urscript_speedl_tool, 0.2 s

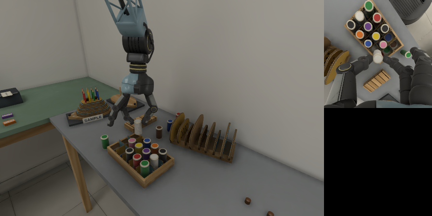R -86 335 559, -3 99 -15, -100 -4 -3, 24, tips 0 -25 176, 30 95 176, 0 22 178, -30 98 175. Base. Camera 477, 1 45 89, 100 -2 0

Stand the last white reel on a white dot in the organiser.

speedl(in_tool([0.007, -0.029, 0.017, 0.00, 0.00, 0.00]), a=5)
rq_move(239)
set_thumb([0.000, 0.000, 0.000])
set_index([0.000, 0.000, 0.000])
set_middle([0.000, 0.000, 0.000])
set_ring([0.000, 0.000, 0.000])
set_base([0.000, 0.000, 0.00])
